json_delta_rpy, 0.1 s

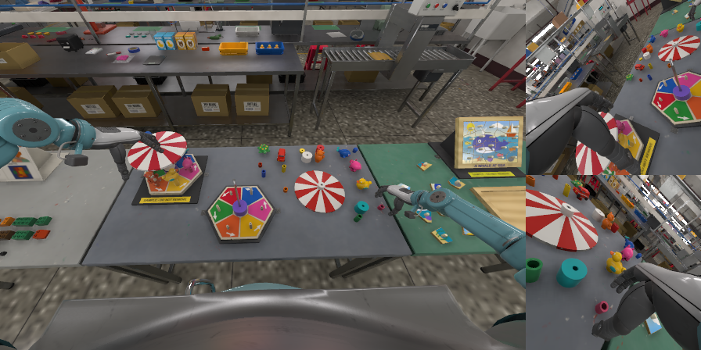R 438 -525 41, 0 0 -100, 99 14 0, 72, tips 15 3 124, 22 90 126, 4 90 125. L 452 331 322, 0 0 -100, -87 50 0, 96, tips 15 12 123, 21 -106 124, 4 -106 125. Base. Camera 104 -2 699, 61 -2 -79, -3 -100 0

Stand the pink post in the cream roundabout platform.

{"right": {"position": {"x": -0.2, "y": -0.7, "z": -1.2}, "grip": 0.71, "thumb": {"thumb_x": 0.0, "thumb_y": 2.7, "thumb_z": 0.0}, "index": {"index_x": 0.1, "index_y": -2.2, "index_z": 0.1}, "middle": {"middle_x": 0.0, "middle_y": -3.0, "middle_z": 0.0}}}
